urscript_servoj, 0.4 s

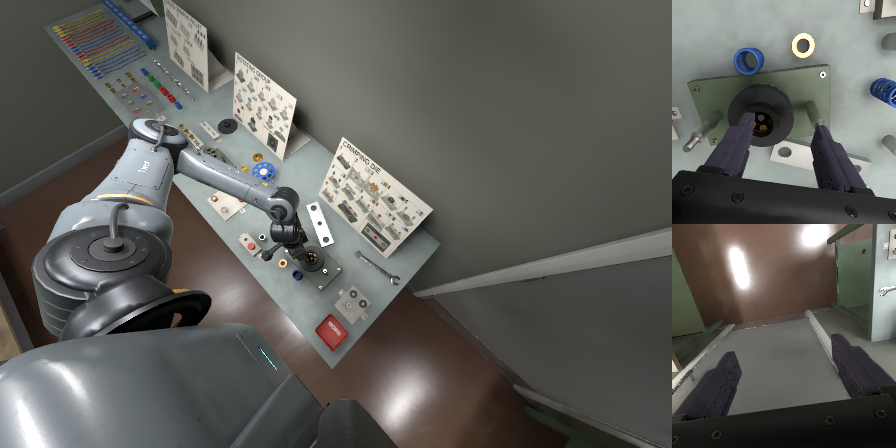R joints 4 136 -4 108 -73 44 112, 355 -504 611, 0 0 -100, 0 100 0, 94. L joints 44 64 -90 123 -61 -38 121, 250 282 145, 1 0 -100, 30 95 0, 60. Torso joints 684. Base. Head 45 69. Camera 200 39 931, 26 26 -93, 71 -71 0
servoj([0.0712, 2.3817, -0.0674, 1.8912, -1.2815, 0.7677, 1.9503]) # right
rq_move(0) # right
servoj([0.7767, 1.1252, -1.5766, 2.1433, -1.0699, -0.6606, 2.1090]) # left
rq_move(93) # left
set_torso([0.684])
set_base([0.000, 0.000, 0.0000])
set_head([0.7839, 1.2004])

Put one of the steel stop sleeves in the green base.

servoj([0.6707, 1.3748, -1.6071, 2.1030, -0.7718, -0.5652, 1.6449]) # left
rq_move(143) # left
set_base([0.000, 0.000, 0.0001])
set_head([0.7814, 1.2001])
